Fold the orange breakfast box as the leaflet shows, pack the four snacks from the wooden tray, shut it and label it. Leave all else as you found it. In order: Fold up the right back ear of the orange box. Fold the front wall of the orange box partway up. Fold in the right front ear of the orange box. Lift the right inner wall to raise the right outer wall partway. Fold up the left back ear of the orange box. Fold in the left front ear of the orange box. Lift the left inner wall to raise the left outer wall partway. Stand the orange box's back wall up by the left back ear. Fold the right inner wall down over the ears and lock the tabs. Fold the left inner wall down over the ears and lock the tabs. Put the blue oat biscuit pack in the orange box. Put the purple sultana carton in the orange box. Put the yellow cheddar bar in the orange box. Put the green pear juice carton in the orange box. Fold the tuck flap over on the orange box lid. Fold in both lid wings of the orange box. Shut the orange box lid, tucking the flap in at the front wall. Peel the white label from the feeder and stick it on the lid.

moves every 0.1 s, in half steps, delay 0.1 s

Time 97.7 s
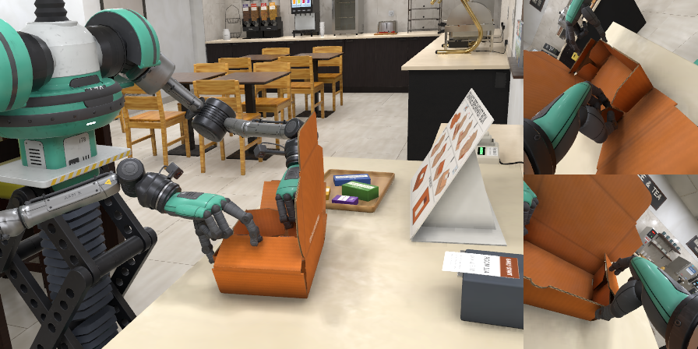C516 R479601480544587477577450460085t515498625i524598625m507597625r490540566l479539560e358584477 L510615534511598486539509591000t519459606i519445608m507454560r490457556l478458551e465570626

R490502484498568498500t499501500
R492504485501568504500t499501500i499499501e556530587
R494506485511564510500e570518565
R495508483518560513500t500501500e580504530
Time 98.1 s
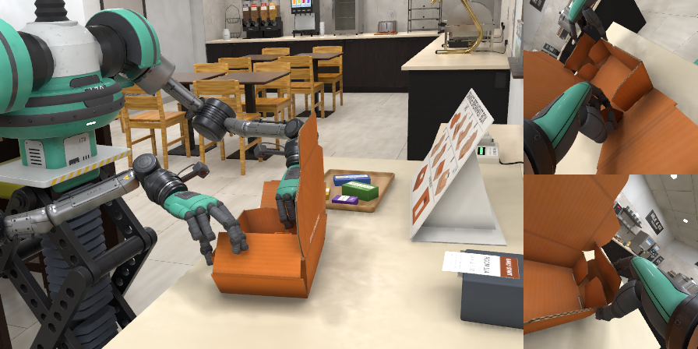C516 R476602477530587462552451430085t514497624i523597626m507597625r490540566l479539560e367590494 L510615534511598486539509591000t519459606i519445608m507454560r490457556l478458551e465570625

R497512481529550519500i500500499e579494501
R503516480537536522500t501501500e571492500
R507516483539516521500e550494506
R510516489535502518500t502501500e531494495
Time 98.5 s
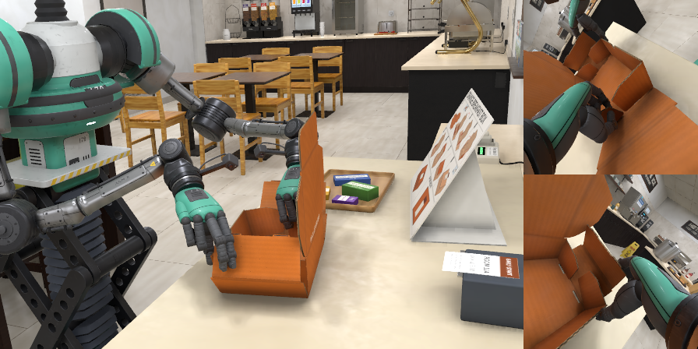C516 R474605474509597477536475410085t514497624i523597625m507597625r490540566l479539560e380589496 L510615534511598486539509591000t519459606i519445608m507454560r490457556l478458551e465570626

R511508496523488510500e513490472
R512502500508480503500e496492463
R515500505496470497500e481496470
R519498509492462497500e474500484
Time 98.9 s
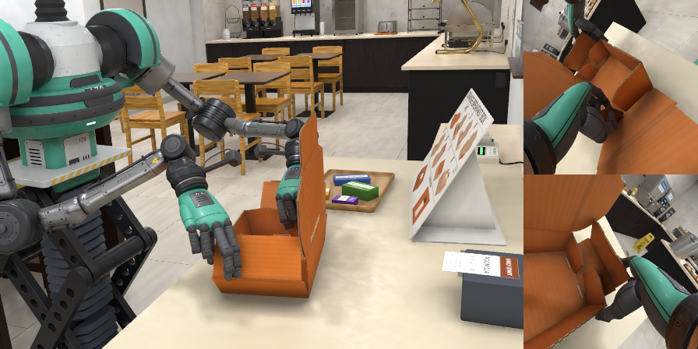C516 R476605474508599486548484413086t515497624i523598625m507597625r490540566l479539560e380588490 L510615534511598486539509591000t519459606i519445608m507454560r490457556l478458551e465570626

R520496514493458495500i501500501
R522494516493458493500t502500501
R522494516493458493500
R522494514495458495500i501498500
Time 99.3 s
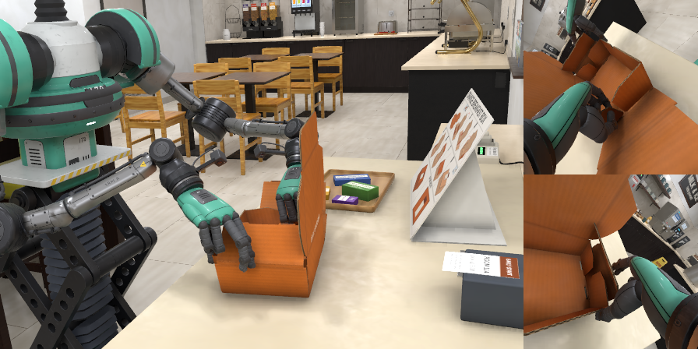C516 R479604477516597484570478432087t514495624i523598626m507597625r490540566l479539560e374587486 L510615534511598486539509591000t519459606i519445608m507454560r490457556l478458551e465570625

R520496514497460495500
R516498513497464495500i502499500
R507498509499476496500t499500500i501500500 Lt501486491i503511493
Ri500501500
